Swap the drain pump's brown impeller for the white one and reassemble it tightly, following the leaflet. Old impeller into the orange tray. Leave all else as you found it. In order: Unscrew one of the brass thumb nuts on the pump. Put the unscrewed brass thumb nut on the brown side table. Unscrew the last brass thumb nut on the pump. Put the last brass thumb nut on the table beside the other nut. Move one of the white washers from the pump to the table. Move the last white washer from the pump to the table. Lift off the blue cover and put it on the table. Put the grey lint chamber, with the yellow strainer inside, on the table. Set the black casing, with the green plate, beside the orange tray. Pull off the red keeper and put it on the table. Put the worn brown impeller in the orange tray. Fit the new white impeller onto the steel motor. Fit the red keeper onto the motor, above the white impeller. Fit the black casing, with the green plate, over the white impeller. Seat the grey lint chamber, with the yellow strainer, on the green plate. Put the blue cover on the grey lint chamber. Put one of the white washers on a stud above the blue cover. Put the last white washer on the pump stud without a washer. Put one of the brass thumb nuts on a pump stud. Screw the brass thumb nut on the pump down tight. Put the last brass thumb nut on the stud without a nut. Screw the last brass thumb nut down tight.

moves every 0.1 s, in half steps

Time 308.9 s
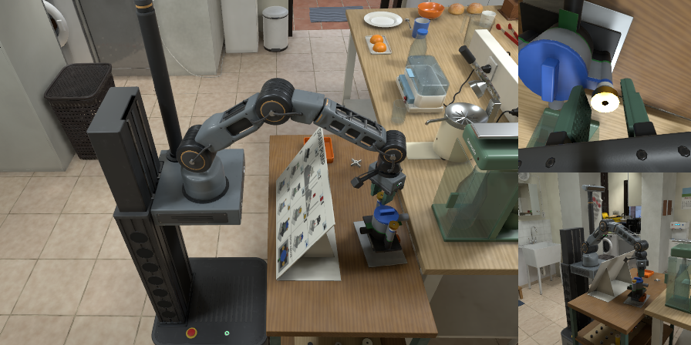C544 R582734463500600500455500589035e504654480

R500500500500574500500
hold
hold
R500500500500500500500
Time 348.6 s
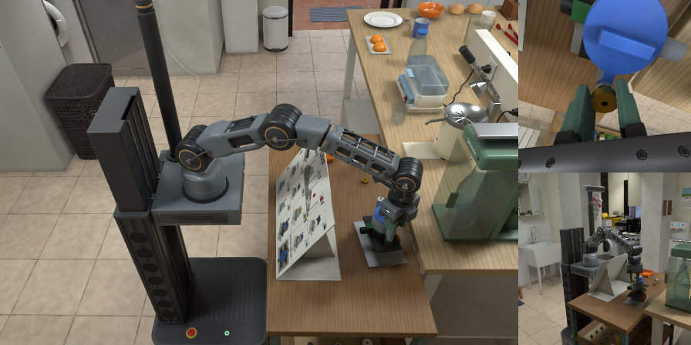C544 R585734435500600500578499563025e508666466

R500500500499472502500
hold
hold
hold
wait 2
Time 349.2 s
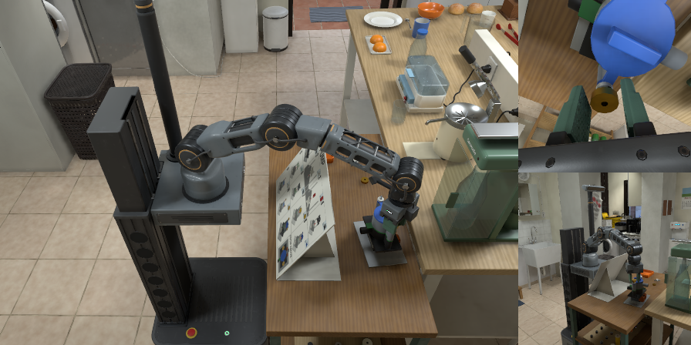C544 R585734435500600500574500567035e508666466

R500500500501550498500
R500500500501600498500
R500498500500620500500
R500498500500622500500
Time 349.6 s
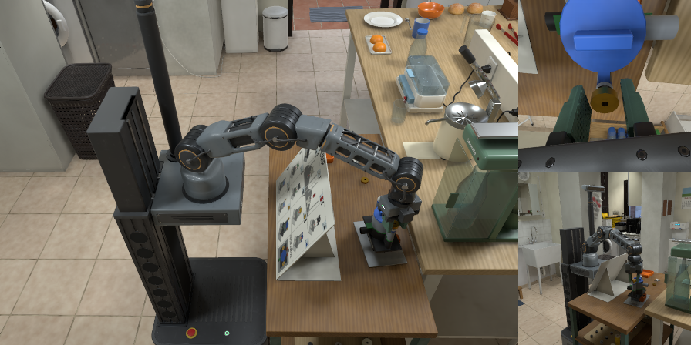C544 R585734435500600500599500516035e508666467

R500500500503622499500
R500500500503622499500
R500500500500622500500
R500500500500622500500
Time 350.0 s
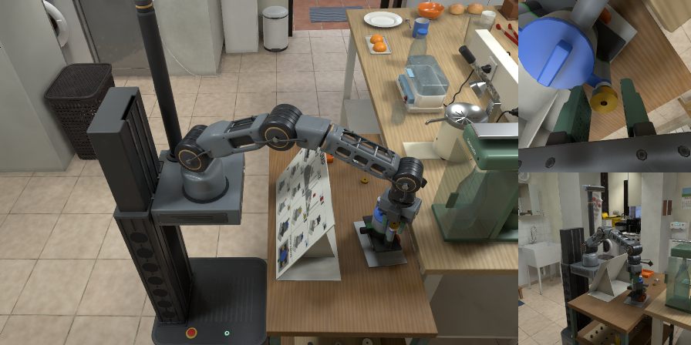C544 R585734435500600500574500433035e508666467

R500500500501622498500
R500500500503622499500
R500500500503622499500
R500500500502622501500
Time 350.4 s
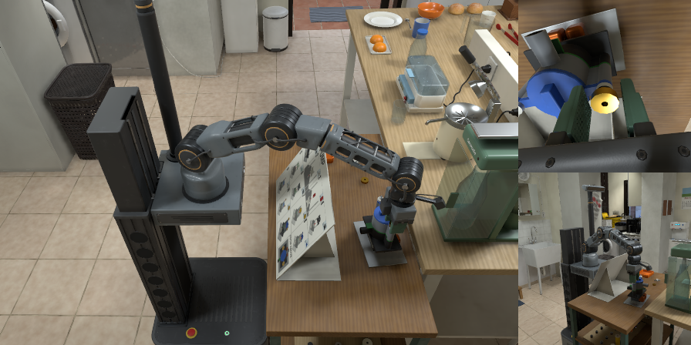C544 R585734435500600500494500400035e508666466

R500500500500622500500
R500500500500622500500
R500500500501622498500
R500500500503622499500
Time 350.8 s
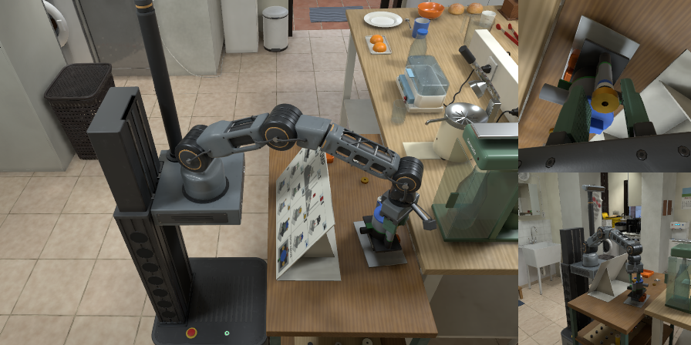C544 R585734435500600500419500442035e508666467

R500500500503622499500
R500500500500622500500
R500500500500622500500
R500500500501622498500
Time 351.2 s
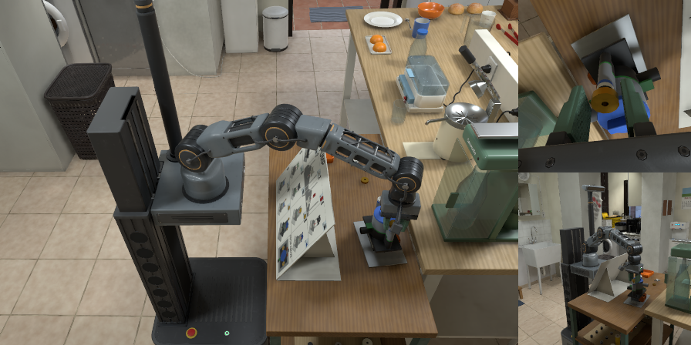C544 R585734435500600500404500527035e508666467

R500500500501622498500
R500500500503622499500
R500498500503622499500
R500500500500614500484
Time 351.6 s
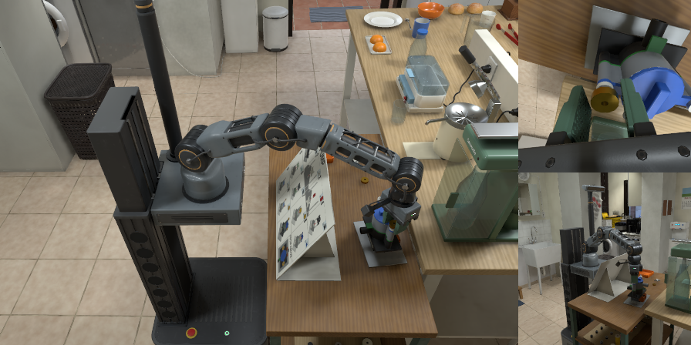C544 R585734435500600500461500592035e508666466

R500500500500572500500
R500500500500528500500
hold
R500500500
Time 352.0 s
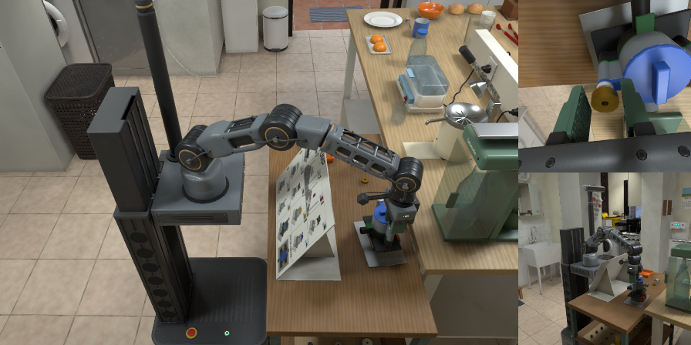C544 R585734435500600500492500600035e508666466

hold
hold
hold
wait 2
R500500500500450500490
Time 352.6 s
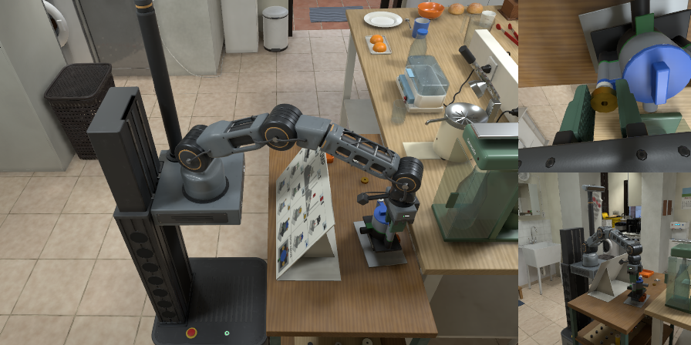C544 R585734435500600500492500600026e508666467

R500500500500400500500
R500500500499380502500
R500500500497380501500
R500500500498378499500
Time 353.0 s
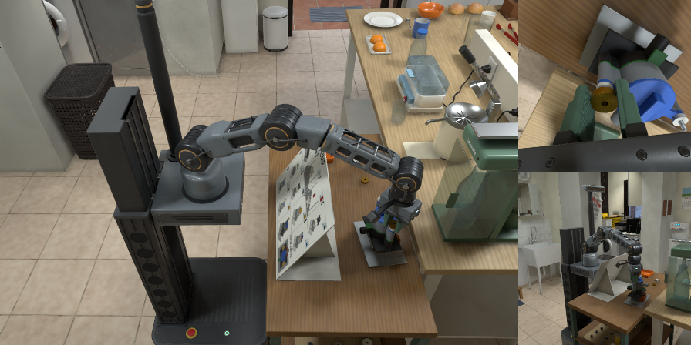C544 R585734436500600500423500564026e508666467

R500500500500378500500
R500500500500378500500
R500500500498378499500
R500500500497378501500
